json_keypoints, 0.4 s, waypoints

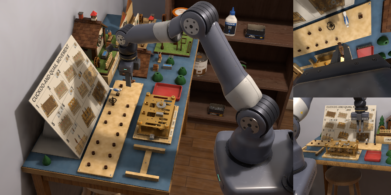R 483 -340 124, -1 -1 -100, -24 -97 1, 12. Camera 461 956 1160, -3 -76 -65, -100 3 0
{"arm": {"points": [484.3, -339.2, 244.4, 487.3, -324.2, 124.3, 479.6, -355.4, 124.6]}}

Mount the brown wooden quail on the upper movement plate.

{"arm": {"points": [448.8, -248.8, 245.2, 450.0, -238.9, 125.2, 445.1, -258.7, 125.2]}}
